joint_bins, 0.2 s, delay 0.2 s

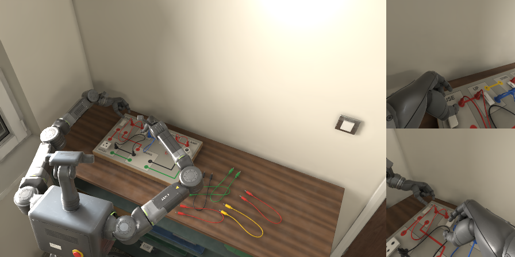R joints 116 38 -96 90 89 -42 65, 636 -52 991, 1 61 -79, 100 5 5, 12, tips 15 28 124, 15 66 126, 7 43 74, -10 41 66, -21 39 60. L joints 103 17 -82 29 120 -60 5, 751 106 941, -16 -61 -78, -98 22 3, 20, tips 15 -22 124, 15 -71 125, 6 -43 72, -10 -40 66, -21 -39 60. Torso joints 169. Base. Camera -502 -650 2364, 65 19 -74, 29 -96 2

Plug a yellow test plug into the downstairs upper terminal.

126 124 135 118 144 116 92 30 128 128 128 128 128 128 128 128 128 128 128 128 128 128 128 139 159 119 185 117 142 163 48 128 128 128 128 128 128 128 128 128 128 128 128 128 128 128 129 128 128 128
